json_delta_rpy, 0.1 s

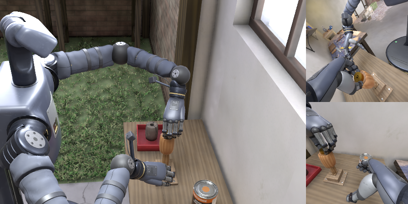R 461 -111 168, 8 57 -82, 99 -13 0, 85, tips 15 -3 125, 21 96 125, 4 96 125, -12 97 122, -28 97 106. L 530 37 226, -1 -1 -100, 33 94 -1, 24, tips 15 -28 124, 21 -68 125, 3 -66 125, -12 -62 121, -28 -64 109. Base. Camera 294 -1014 1117, 13 81 -57, 99 -13 4

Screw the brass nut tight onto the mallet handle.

{"left": {"position": {"x": -0.4, "y": 0.0, "z": 0.0}, "rotation": {"roll": 0.0, "pitch": 0.1, "yaw": -1.3}, "grip": 0.10}}
